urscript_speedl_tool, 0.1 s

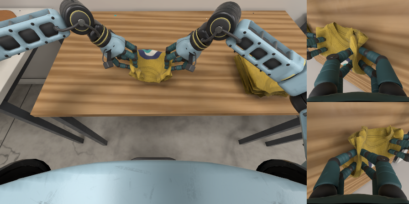R 65 387 373, -48 85 20, -86 -50 4, 2, tips 18 -8 131, 19 10 132, -19 10 133, -19 -8 132. L -82 387 379, 49 86 15, -87 49 4, 3, tips 19 8 131, 19 -11 132, -19 -12 133, -19 7 132. Base. Head 0 62. Camera 492, 0 88 47, 100 0 0

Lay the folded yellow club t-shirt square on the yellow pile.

speedl(in_tool([-0.059, 0.044, -0.065, 0.09, -0.13, 0.01]), a=5) # right
rq_move(255) # right
set_thumb([0.000, 0.000, 0.000]) # right
set_index([0.000, 0.000, 0.000]) # right
set_middle([0.000, 0.000, 0.000]) # right
set_ring([0.000, 0.000, 0.000]) # right
speedl(in_tool([-0.063, -0.048, -0.075, 0.01, -0.22, 0.00]), a=5) # left
rq_move(255) # left
set_thumb([0.000, 0.000, 0.000]) # left
set_index([0.000, 0.000, 0.000]) # left
set_middle([0.000, 0.000, 0.000]) # left
set_ring([0.000, 0.000, 0.000]) # left
set_base([0.000, 0.000, 0.00])
set_head([0.00, 0.00])
